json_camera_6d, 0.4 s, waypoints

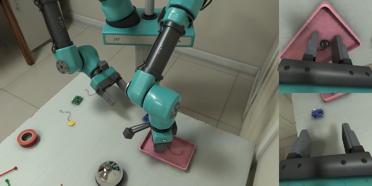R -72 9 821, 68 73 -6, -64 56 -53, 63. L 63 162 748, 0 70 71, -11 -71 70, 30. Camera 666, -1 -70 -71
{"right": {"position": [-0.072, 0.009, 0.821], "rotation": [0.347, -0.400, -0.848, -0.644, 0.556, -0.526], "gripper": 0.063}, "left": {"position": [0.063, 0.162, 0.748], "rotation": [-0.994, 0.074, -0.078, -0.108, -0.707, 0.699], "gripper": 0.030}}

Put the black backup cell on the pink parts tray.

{"right": {"position": [-0.072, 0.009, 0.821], "rotation": [0.347, -0.401, -0.848, -0.643, 0.557, -0.526], "gripper": 0.063}, "left": {"position": [0.063, 0.156, 0.742], "rotation": [-0.994, 0.074, -0.078, -0.107, -0.707, 0.699], "gripper": 0.037}}
